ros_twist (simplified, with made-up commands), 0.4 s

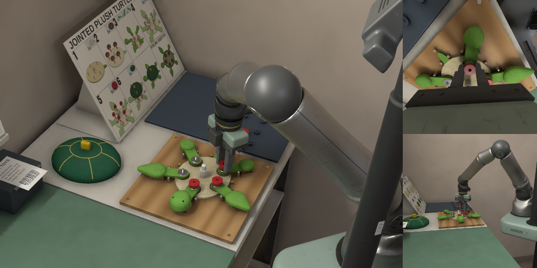R 428 184 37, 0 0 -100, -99 -16 0, 24. Base. Camera -707 787 1104, 72 -34 -61, -38 -92 6

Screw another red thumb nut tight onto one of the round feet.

twist: {linear: {x: 0.001, y: -0.002, z: -0.002}, angular: {x: -0.01, y: 0.01, z: -1.60}}
gripper: {position: 0.039}
cmd_vel: {linear: {x: 0.000, y: 0.000}, angular: {z: 0.000}}
